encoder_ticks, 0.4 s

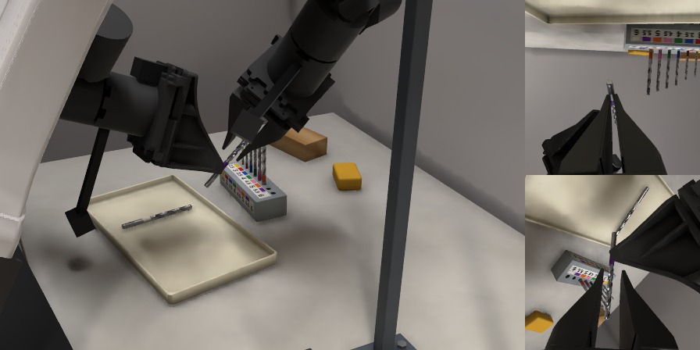R joints 22 38 81 52 54 -7, 407 -54 120, -12 59 -80, -50 66 56, 17. L joints 59 27 127 -30 137 34, 386 -35 94, 92 -11 -38, 6 99 -14, 4. Camera 84 -642 417, 46 77 -44, 86 -52 0
2301,2485,2971,2642,2658,1966,17,2719,2359,3491,1702,3605,2439,4

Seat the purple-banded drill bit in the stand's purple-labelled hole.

2312,2500,2984,2586,2655,1996,17,2719,2358,3491,1701,3605,2438,0
